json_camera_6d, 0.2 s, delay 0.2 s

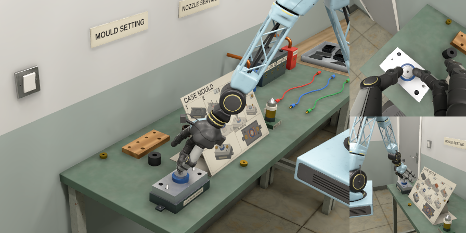R 25 149 1691, -55 74 39, 1 -46 89, 22, tips 0 -24 175, 30 99 175, 0 21 177, -30 98 175. Base. Camera 1023, 2 -89 -45
{"arm": {"position": [0.025, 0.149, 1.691], "rotation": [-0.834, -0.494, -0.245, 0.011, -0.459, 0.888], "gripper": 0.022, "thumb": [0.000, -0.024, 0.175], "index": [0.030, 0.099, 0.175], "middle": [0.000, 0.021, 0.177], "ring": [-0.030, 0.098, 0.175]}, "base": [0.000, 0.000, 0.000]}

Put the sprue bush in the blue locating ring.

{"arm": {"position": [0.025, 0.156, 1.695], "rotation": [-0.834, -0.494, -0.245, 0.011, -0.460, 0.888], "gripper": 0.007, "thumb": [0.000, 0.015, 0.154], "index": [0.030, 0.096, 0.176], "middle": [0.000, -0.034, 0.139], "ring": [-0.030, 0.095, 0.176]}, "base": [0.000, 0.000, 0.000]}
